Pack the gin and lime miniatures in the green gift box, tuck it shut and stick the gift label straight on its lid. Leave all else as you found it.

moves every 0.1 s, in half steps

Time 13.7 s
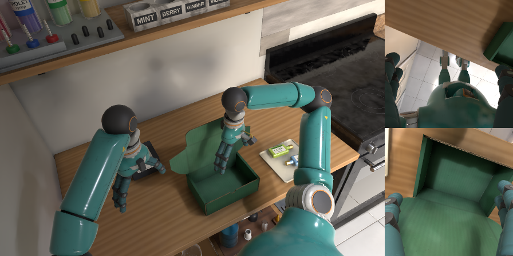C543 R522684415501600500432500426126t500425646i512574647m488574647e590649436 L456656366500600500567500574126t500575645i512426647m488426647e439628300

hold
R500496500 L500494500
R500484500e492500508 L502484499e491502510
R501468498e489492511 L505468497e485496517
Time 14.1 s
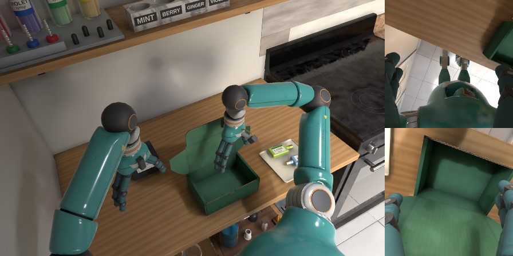C543 R523682414500600500433500426126t500425646i512574647m488574647e589649437 L456653365500600500567500574126t500575645i512426647m488426647e438629301

R501458498502500501500e490480508 L501456498501500502500e493482513
R502448499e488476505 L501448498e504468509
R502448499e491474504 L502448499e510460503
R502454501499500502500e496468501 L502454499e509458498
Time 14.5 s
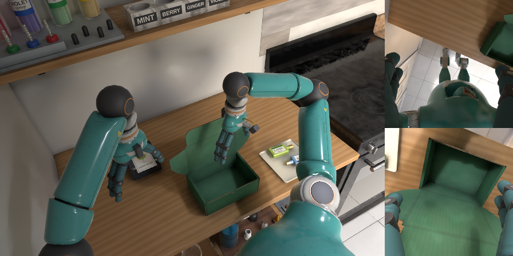C543 R523672414500600501433501426126t500425646i512574647m488574647e586644438 L456643365499600501567500574126t500575645i512426647m488426647e438622303

R500458500e501464498 L502460499500500500500e507458496
R501456498502500501500e499462496 L502456499e510456494
R501456498e499460496 L500456500502500501500e512456495
R501460498e502462494 L500458500e512458495
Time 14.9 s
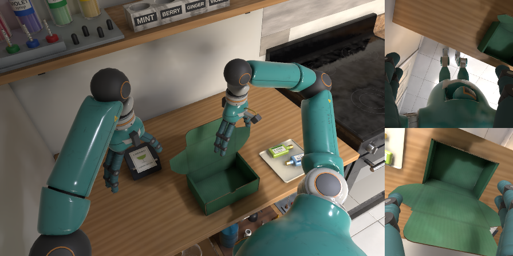C543 R523660414499600502433501426126t500425646i512574647m488574647e586635437 L457632365498600502567500574126t500575645i512426647m488426647e441612302

R500462500e502464494 L500462500e514460495
R500462500e502466492 L502462501e516460496
R500464500e502468492 L500466500e516462496
R499470502e503472490 L498472501e519462493
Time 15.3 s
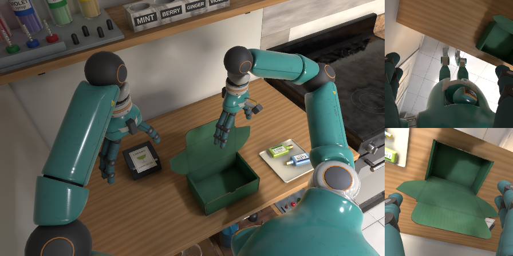C543 R523652414499600502433501426126t500425646i512574647m488574647e587628436 L457623364498600502567500574126t500575645i512426647m488426647e444603301

R497482503499500498500e501480490 L495484505498500499500e520470495
R495498505497500497500e493498496 L492500508497500497500e514486502
R495506505e491512502 L492506508
Re488514505
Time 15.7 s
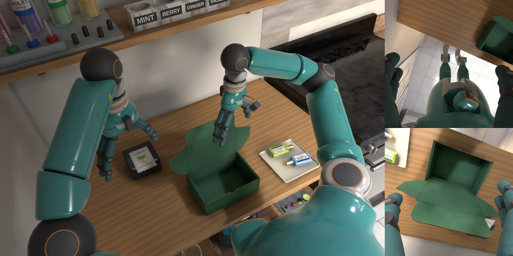C543 R522652415501600500432500426126t500425646i512574647m488574647e586627435 L455624366500600500567500574126t500575645i512426647m488426647e447600301

hold
hold
hold
R500498500500500500500 L502498499500500500500 B497499496
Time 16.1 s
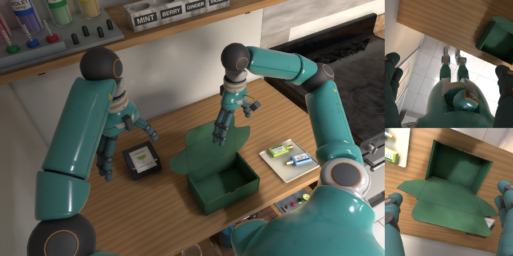C543 R523651415500600500433501426126t500425646i512574647m488574647e585627435 L456623366500600500567500574126t500575645i512426647m488426647e447600301

B489495483
B478489466
B468485451
B461482441
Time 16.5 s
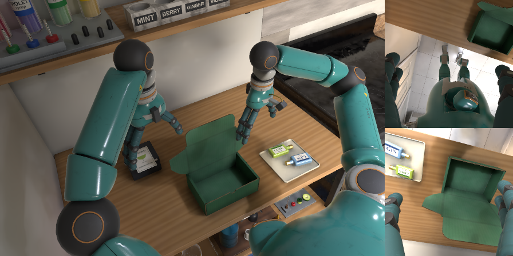C543 R546651414501600500424501435126t500425646i512574647m488574647e606627428 L474623373500600500575500566126t500575645i512426647m488426647e456600307

B458481437
B460482438
B465485446
B474488460
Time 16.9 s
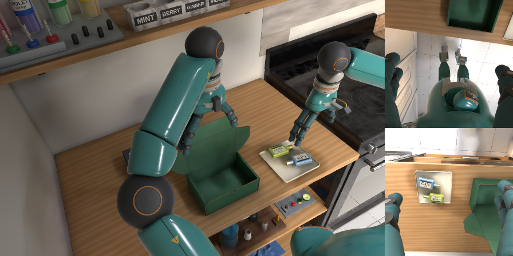C543 R583651406500600500414500449126t500425646i512574647m488574647e645627409 L505623378500600500586500551126t500575645i512426647m488426647e475600318

B485493476
R494500502
hold
hold
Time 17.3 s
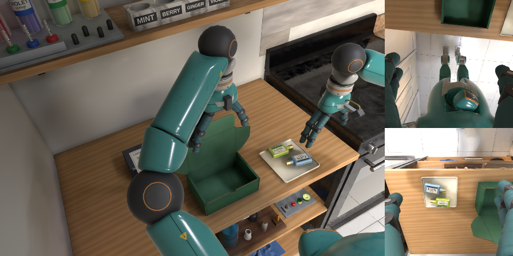C543 R587652404501600500413501451126t500425646i512574647m488574647e654627403 L508624379500600500587500549126t500575645i512426647m488426647e480600320

hold
hold
hold
hold
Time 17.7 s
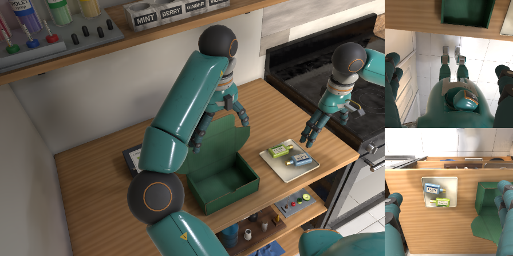C543 R588651404501600500413500451126t500425646i512574647m488574647e653627404 L509623379500600500587500549126t500575645i512426647m488426647e480599320

hold
hold
hold
L500500500 E506502
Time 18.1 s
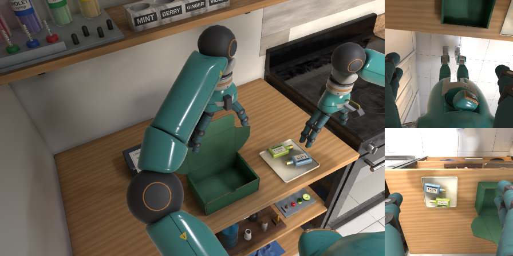C543 R587651404501600500413501451126t500425646i512574647m488574647e653627404 L509623379500600500587500549126t500575645i512426647m488426647e480599320

E527510
E557522
E586533
R500500500 E599537
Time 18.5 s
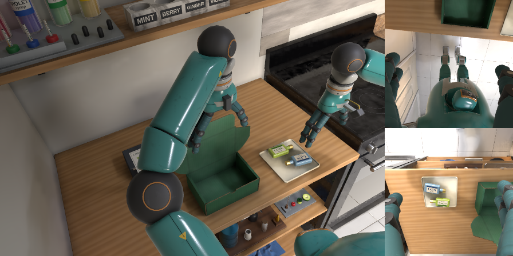C543 R587651404501600500413501451126t500425646i512574647m488574647e653627404 L509624379500600500587500549126t500575645i512426647m488426647e480600320

E591534
E564524
hold
hold
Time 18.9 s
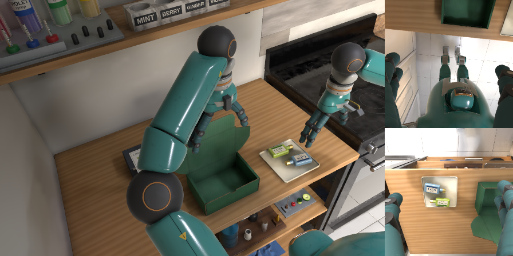C543 R587651404501600500413501451126t500425646i512574647m488574647e653627404 L509623379500600500587500549126t500575645i512426647m488426647e480600320

hold
hold
hold
hold
R500508504500508500500t500501500i500499500m500499500 L493504510507502486500t500498500i500502500m500502500e484502487
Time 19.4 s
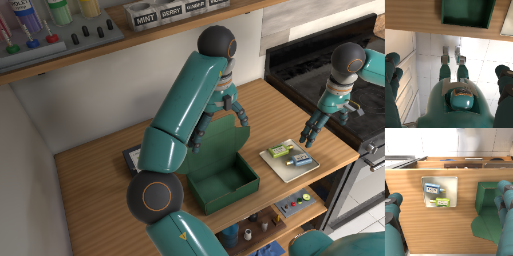C543 R587652404501600500412500452126t500425646i512574647m488574647e653627404 L509624379501600501587499549126t500575645i512426647m488426647e480600320

R502518510500516500500t500510500i500490500m500490500e512496495 L485510521513502471500t500490500i500510500m500510500e465514475
R500524513500520500500t500512500i500488500m500488500e516492490 L477512531518502460500t500488500i500512500m500512500e451528477
R500528518500524500500t500511499i500489499m500489499e516490490 L472516537524502454500t500489500i500511500m500511500
R501528521500530500500t500508499i500490499m500490499e516492490 L469508543530500450500t500492500i500511500m500511500
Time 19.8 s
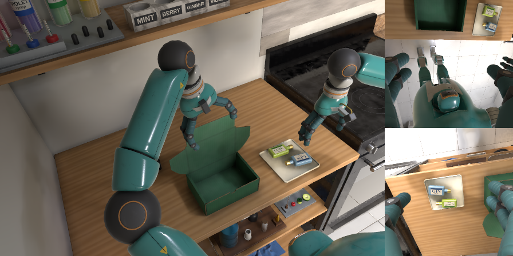C543 R588657408501600500405501468105t500438646i512560647m488560647e656626402 L504626387532593516582464544105t500562646i512439647m488439647e470605315

R502534521500534500500t500506500i500489500m500489500e514500494 L466508548534498448500t500494500i500511500m500511500
R501538523500534500500t500506500i500488500m500488500 L465508554539494446500t500495500i500511500m500511500
R501538523500534500500t500506500i500488500m500488500 L463506555541490447500t500494500i500511500m500511500
R502538526502536501500t500507500i500488500m500488500 L462502557542486450500t500493500i500511500m500511500
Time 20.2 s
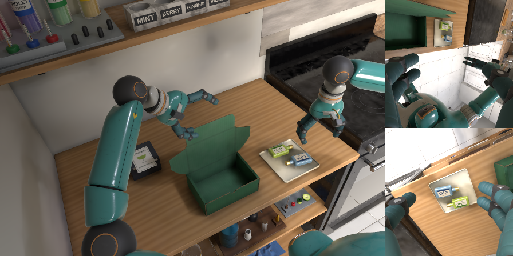C543 R588666413501600500400501494083t500446646i512546646m488546646e658627401 L497627399563565543557424531085t500555646i512453647m488453647e457621309

R501538523501536503500t500508500i500488500m500488500 L464502560543482452500t500492500i500511500m500511500
R501538523499536502500t500509500i500495500m500495500 L467502564542478454500t500491500i500512500m500512500
R503538524500536500500t500509500i500495500m500495500 L466500566540474453500t500491500i500512500m500512500
R502540526500534500500t500509500i500497500m500497500 L467500564537470454500t500491500i500512500m500512500
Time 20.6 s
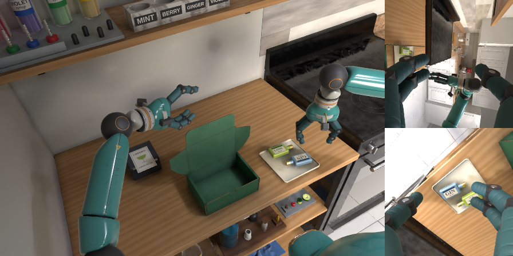C543 R589674418500600500402500522065t500456646i512538647m488538647e660630402 L490626414569524569523403511060t500544646i512467647m488467647e450638305

R501538523500534500500t500509500 L466500561536466456500t500492500i500512500m500512500
R501538523500536500500t500507499i500492499m500492499 L464500553533462458500t500489500i500507500m500507500
R501538523500536500500t500502500i500499500m500499500 L461500545529460461500t500488500i500506500m500506500
R501540523500536500500t500501500 L458500537526458462500t500487500i500504500m500504500
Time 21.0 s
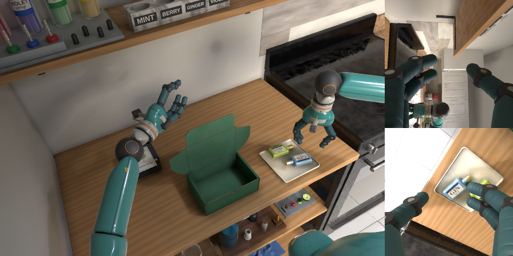C543 R589683423500600499412501547053t500463645i512533646m488533646e660633403 L481625425548486587493401489038t500531646i512476647m488476647e448655304

R501540523500536500500 L458502530522458462500t500497499i500502499m500502499
R501538523500536500500 L459504522519460463500t500490497i500509498m500509498
R502538526502534501500 L463506515516462465500t500495500i500501500m500501500
R503540524502534501500 L465514511508462466500t500490498i500506499m500506499e507520508
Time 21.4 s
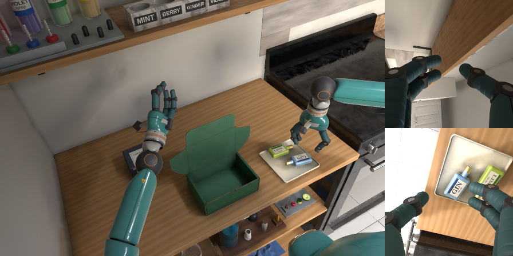C543 R589691428500600500426500567055t500463645i512535647m488535647e659636404 L473626430518467593474407472024t500523645i512482646m488482646e450665305

R501538523500536500500 L466518509504460466500t500481493i500513495m500513495
R501538523500536500500 L468522510494460468500t500501501i500497501m500497501
R501540523500534500500 L469526513482462470500i500493502m500493502
R501536523500532500500 L470526509473464475500t500510504
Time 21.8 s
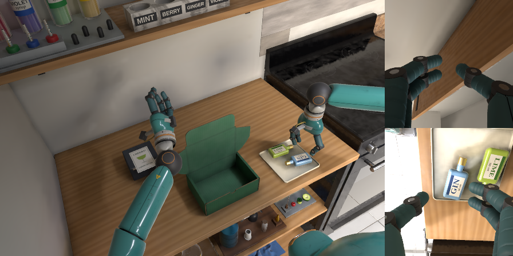C543 R590700434501600500449501586055t500463645i512535647m488535647e658640405 L464631432479474594460414467022t500520645i512481646m488481646e451662308

R501532521500532500500 L474526507466468478500
R502528519502528501500 L477522501462474483500
R502524514502522501500 L479520496458478485500
R502520510500516500500 L482518491455482486500
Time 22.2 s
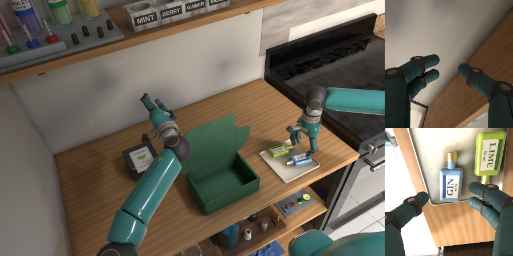C543 R590706438500600500467500594055t500463645i512535647m488535647e657643405 L458637432459505591454413484026t500522646i512479647m488479647e452649312

R500514509500512500500 L486518488453488487500
R500508504500508500500 L490518484451492486500
L493520478450496483500
L496522473448502482500
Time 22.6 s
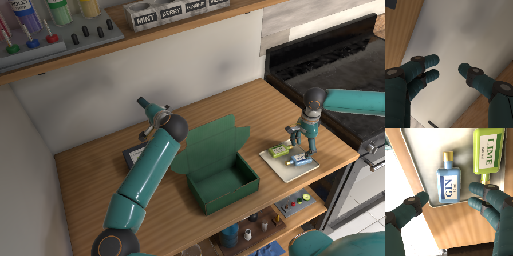C543 R590708439500600500472500596055t500463645i512535647m488535647e657644406 L456642428458542580445418514026t500522646i512479647m488479647e454637314

R500498500 L498526470446506479500
L501530467446514474500
L505534464448520471500
L510538463449526467500
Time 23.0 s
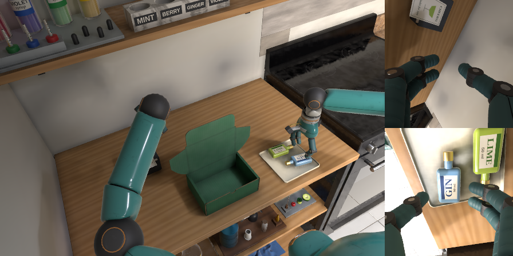C543 R590708439500600500472500596055t500463645i512535647m488535647e657644406 L457650420478577560435443550026t500522646i512479647m488479647e457631316

L514540464456532464500
L517544468462536460500
L519554472467538458500
L524558476476536459500
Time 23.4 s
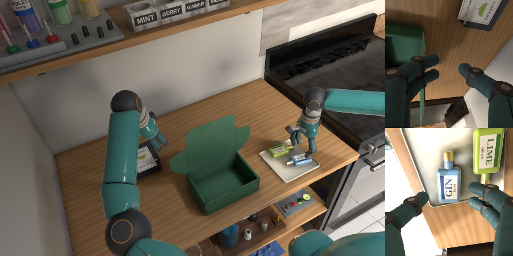C543 R590708439500600500472500596055t500463645i512535647m488535647e657644406 L462661412518591537441480578026t500522646i512479647m488479647e460634322

L524560481483532462500
L523556487487528469500
L521550490490522475500
L512530495497512485500
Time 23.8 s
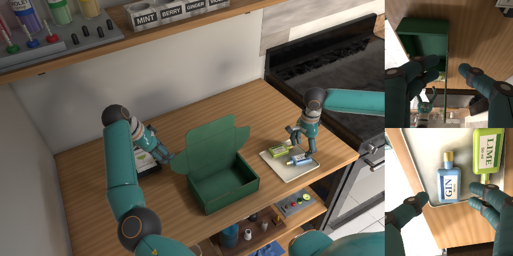C543 R590708439500600500472500596055t500463645i512535647m488535647e657644406 L467672409542587524454498589026t500522646i512479647m488479647e464642328

L503510499
R500500500
hold
hold
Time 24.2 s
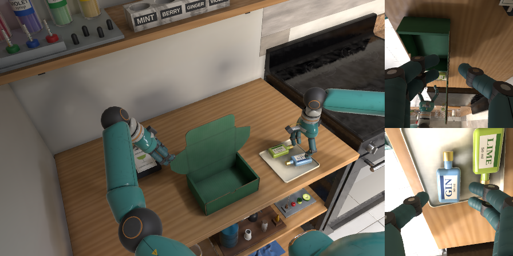C543 R590708439500600500472500596055t500463645i512535647m488535647e657644406 L467673409545586523455499589026t500522646i512479647m488479647e464643328

hold
R502522501500502500500
R504544500500504500500
R503548499
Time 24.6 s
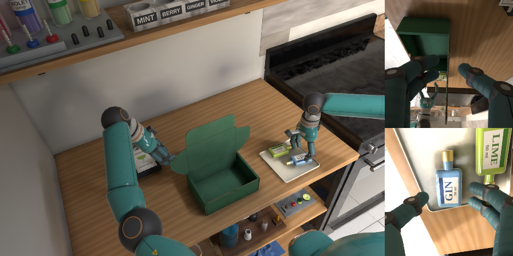C543 R591714439500600500473500596055t500463645i512535647m488535647e657646406 L467673409544587523455499589026t500522646i512479647m488479647e464643328

R500540500
R499536502
R500532500
R502518501
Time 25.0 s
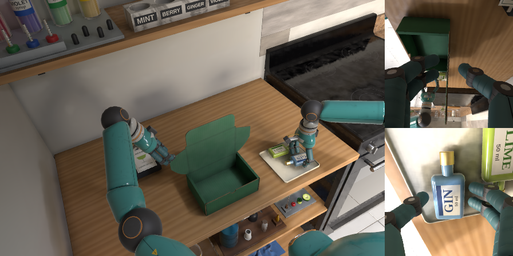C543 R591721439500600500473500596055t500463645i512535647m488535647e657650406 L467673409544587523455499589026t500522646i512479647m488479647e464643328

hold
R500500500
hold
Rt500504500i500496500m500496500
Rt500512500i500488500m500488500
Rt500512500
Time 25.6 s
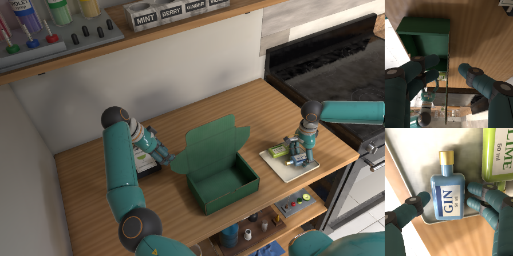C543 R591721439500600500473500596047t500467646i512531647m488531647e657650406 L467673409544587523455499589026t500522646i512479647m488479647e464643328

Rt500504499i500497499m500497499
Rt500508497i500495498m500495498
Rt500514495i500490497m500490497
R500496500t500514496
R498474499t500515496i500487497m500488497
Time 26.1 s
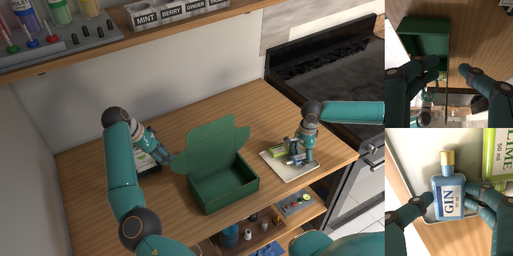C543 R591721439500600500473500596041t500471645i512529646m488529646e657650406 L467673409544587523455499589026t500522646i512479647m488479647e464643328

R495450497e501474498
R483448494502488501500e493474501
R469460486501476503500e484484505
R450466479501462503500
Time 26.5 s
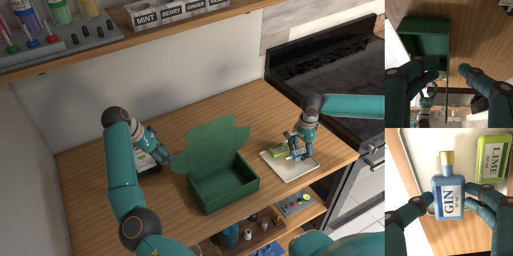C543 R588712438500600501467499594041t500471645i512529646m488529646e655645407 L467673409544587523455499589026t500522646i512479647m488479647e464643328

R436468476503452504500
R429468472503450504500
R429468472503450504500
R429470472503448504500
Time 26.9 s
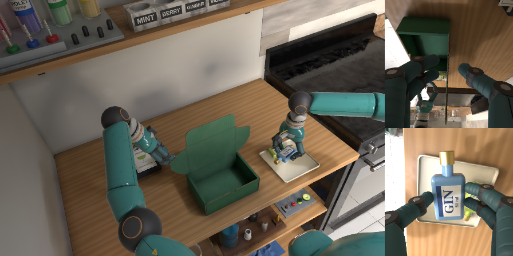C543 R572704432496600501433496574041t500471645i512529646m488529646e646645410 L467673409544587523455499589026t500522646i512479647m488479647e464643328

R430472470503448504500
R431474473502450505500
R434476475502450505500e450492506
R436480476504448505500e449492503
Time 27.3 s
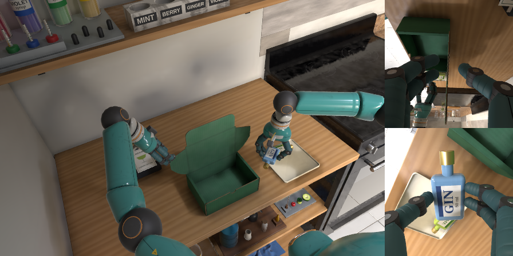C543 R557699426492600500410493542041t500471645i512529646m488529646e634644412 L467673409544587523455499589026t500522646i512479647m488479647e464643328

R434484475504448505500e445496503
R423488470503450504500
R414492467503452504500
R406496468503450506500
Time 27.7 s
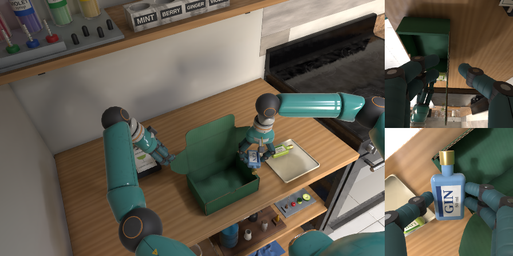C543 R540696419490599499401490504041t500471645i512529646m488529646e619644412 L467673409544587523455499589026t500522646i512479647m488479647e464643328

R408506468502450505500
R415510469503450504500
R422510473504452505500
R425510475503462504500e431502478
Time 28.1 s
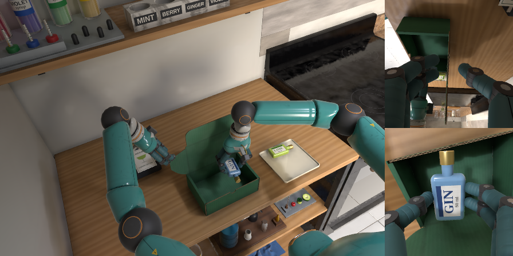C543 R520698413488599496407487467041t500471645i512529646m488529646e602647408 L467673409544587523455499589026t500522646i512479647m488479647e464643328

R429508477501474503500e432500474
R433506481501486503500e436500471
R444504487
R468500492
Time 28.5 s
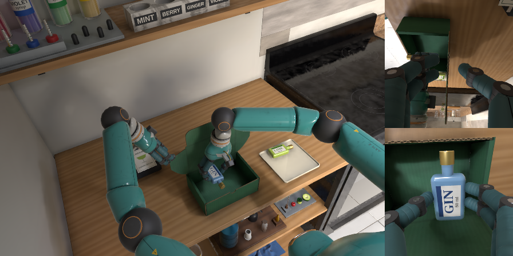C543 R506699408487599495412486455041t500471645i512529646m488529646e587646402 L467673409544587523455499589026t500522646i512479647m488479647e464643328

R490500497
hold
hold
R500520504
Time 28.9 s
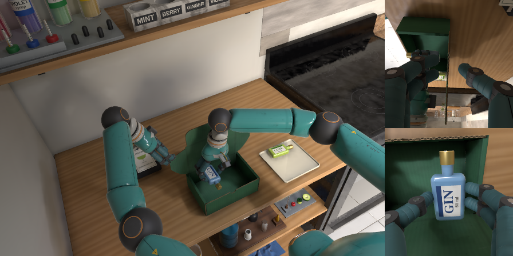C543 R504699408487599495412486455041t500471645i512529646m488529646e586647401 L467673409544587523455499589026t500522646i512479647m488479647e464643328

R499544506
R500560504
R498560504
R499562502
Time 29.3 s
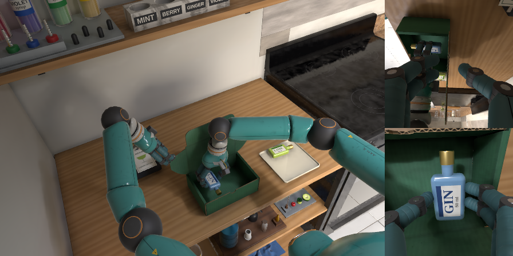C543 R504711409487599495412486455041t500471645i512529646m488529646e586653401 L467673409544587523455499589026t500522646i512479647m488479647e464643328

R500558500
R501544498
R500528500
R500514500
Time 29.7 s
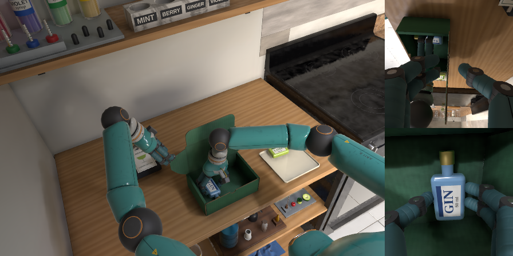C543 R504721409487599495412486455041t500471645i512529646m488529646e586659401 L467673409544587523455499589026t500522646i512479647m488479647e464643328

hold
hold
hold
Rt500507499i500494499m500494499
Rt500499500i500499500m500499500
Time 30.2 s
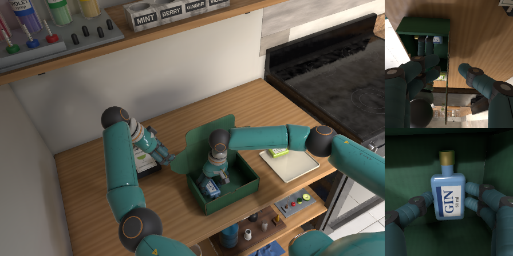C543 R504721409487599495412486455041t500471645i512529646m488529646e586659401 L467673409544587523455499589026t500522646i512479647m488479647e464643328

Rt500498500i500501500m500501500
Rt500497500i500503500m500503500
R502502501t500497500i500504500m500504500
Rt500496500i500505500m500505500
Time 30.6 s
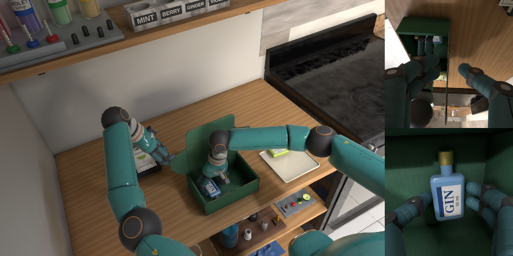C543 R504722409487599495412486455046t500468645i512531647m488531647e586659401 L467673409544587523455499589026t500522646i512479647m488479647e464643328

Rt500496500
Rm500502500
hold
hold
R500480500
